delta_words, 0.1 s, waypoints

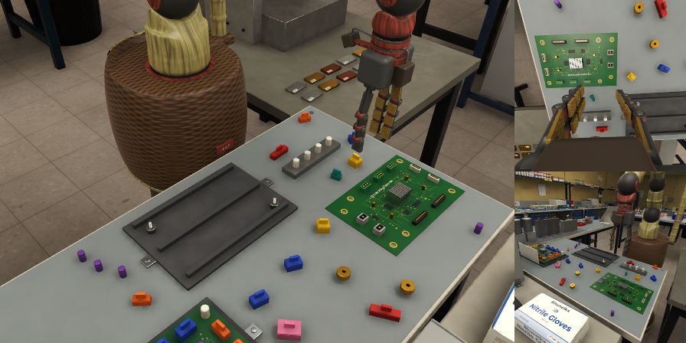R 223 545 758, -1 100 0, -71 -1 -70, 62. Base. Camera 1610, 1 65 76, 100 -1 0

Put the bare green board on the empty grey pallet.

R right 89 down 59 away 13 ccw 1 tipright 1 B501500500
